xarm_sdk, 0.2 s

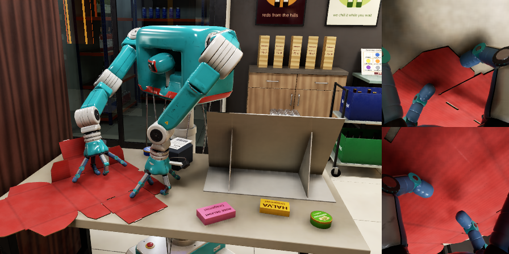R 476 104 13, 0 34 -94, 2 94 34, 42, tips 0 -27 110, 96 0 108, 0 28 111, -97 0 108. L 380 298 5, 1 -14 -99, 0 99 -14, 45, tips 0 31 112, 94 0 110, 0 -28 111, -95 0 110. Base. Camera 940 1073 535, -64 -70 -31, -74 68 1
right.set_servo_cartesian([476.1, 104.3, 12.9, 159.9, -0.4, 179.0])
right.set_gripper_position(281)
right.move_thumb(0.0, -26.9, 109.9)
right.move_index(96.3, 0.0, 108.2)
right.move_middle(0.0, 28.2, 110.8)
right.move_ring(-96.7, 0.0, 108.1)
left.set_servo_cartesian([379.7, 298.2, 4.6, -171.7, 0.4, -179.9])
left.set_gripper_position(305)
left.move_thumb(0.0, 30.9, 111.8)
left.move_index(94.2, 0.0, 110.3)
left.move_middle(0.0, -27.7, 111.2)
left.move_ring(-95.1, 0.0, 109.6)
base.move(0.0, 0.0, 0.0)

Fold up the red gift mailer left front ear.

right.set_servo_cartesian([475.8, 104.7, 4.6, 158.5, -0.5, 179.1])
right.set_gripper_position(302)
right.move_thumb(0.0, -29.9, 112.9)
right.move_index(96.3, 0.0, 108.1)
right.move_middle(0.0, 28.4, 110.9)
right.move_ring(-96.3, 0.0, 108.4)
left.set_servo_cartesian([380.5, 296.3, 11.6, -166.0, 0.2, -179.8])
left.set_gripper_position(284)
left.move_thumb(0.0, 27.3, 111.3)
left.move_index(97.1, 0.0, 107.5)
left.move_middle(0.0, -27.8, 111.0)
left.move_ring(-96.8, 0.0, 107.9)
base.move(-0.1, 0.0, 0.0)
